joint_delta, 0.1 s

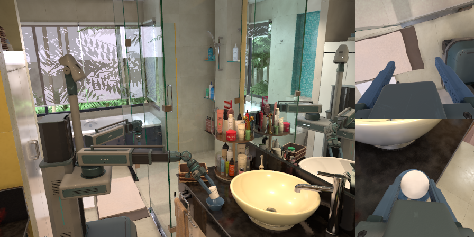R joints 16 93 84 -33 -52 46, 719 -466 107, 48 -58 -66, -77 -64 0, 50. L joints 46 29 29 0 -90 -46, 370 499 27, 0 0 -100, 0 -100 0, 80. Torso joints 459. Camera 278 -1733 880, 19 95 -26, 98 -21 -3

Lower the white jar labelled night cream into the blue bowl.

R509507507546474468492
